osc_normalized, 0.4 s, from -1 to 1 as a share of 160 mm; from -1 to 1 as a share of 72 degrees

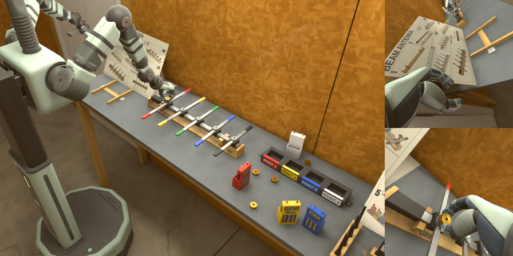R 500 -237 89, 1 0 -100, 97 -25 1, 17, tips 8 25 103, 20 54 105, 6 56 105, -8 36 47. L 520 364 130, 0 0 -100, -50 86 0, 35, tips 13 -16 104, 20 -63 105, 6 -64 106, -8 -34 56. Base. Camera -375 -1242 1031, 55 53 -65, 68 -73 -2

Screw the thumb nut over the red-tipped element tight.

[-0.004, -0.007, -0.001, -0.003, 0.002, 0.042, 0.93, -0.028, -0.085, 0.052, 0.002, 0.039, 0.016, 0.004, 0.049, 0.029, 0.000, 0.000, 0.000, -0.001, -0.003, 0.001, 0.000, 0.000, 0.000, 0.13, 0.000, 0.000, 0.000, 0.000, 0.000, 0.000, 0.000, 0.000, 0.000, 0.000, 0.000, 0.000, 0.000, 0.000, 0.000]
